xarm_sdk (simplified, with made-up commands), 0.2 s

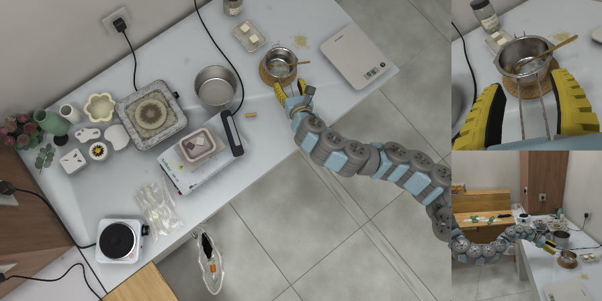R 586 -436 91, 28 -85 -45, -95 -31 0, 60. Base. Camera 734 47 1128, 2 -22 -98, -99 -14 1
arm.set_servo_cartesian([585.9, -436.3, 91.4, 179.9, -62.9, -71.6])
arm.set_gripper_position(556)
base.move(0.0, 0.0, 0.0)

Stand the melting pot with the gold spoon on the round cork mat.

arm.set_servo_cartesian([579.9, -412.6, 121.6, 180.0, -62.9, -71.7])
arm.set_gripper_position(550)
base.move(0.1, -0.1, 0.0)
